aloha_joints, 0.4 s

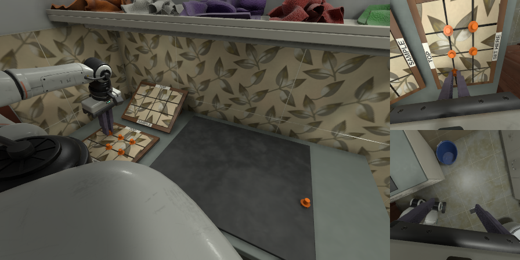R joints 135 61 -117 102 -67 98 -142, 419 -336 219, 0 0 -100, 0 -100 0, 128. L joints 84 119 -92 92 -101 83 -85, 139 730 40, -12 20 -97, -86 -52 0, 12. Torso joints 314. Base. Head 56 38. Camera 118 72 475, 44 65 -62, 83 -56 0
[1.458, 2.082, -1.613, 1.601, -1.761, 1.445, -1.481, 0.09, 2.349, 1.064, -2.046, 1.786, -1.176, 1.713, -2.477, 1.00, 0.314, 0.000, 0.000, 0.000, 0.978, 0.663]

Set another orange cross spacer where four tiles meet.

[1.456, 2.083, -1.616, 1.604, -1.761, 1.438, -1.487, 0.25, 2.349, 1.064, -2.046, 1.786, -1.176, 1.713, -2.477, 1.00, 0.314, 0.000, 0.000, 0.000, 0.978, 0.663]
